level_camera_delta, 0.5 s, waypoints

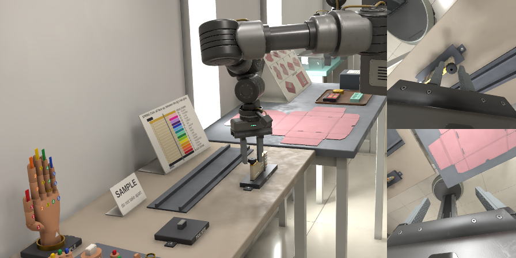R 456 368 2035, 0 100 0, 61 0 79, 110. L 138 583 1687, 0 100 0, -98 0 -22, 34. Camera 665, -2 28 96, 100 6 0

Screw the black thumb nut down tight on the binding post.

R500500500500500500500 L500500500500435500488
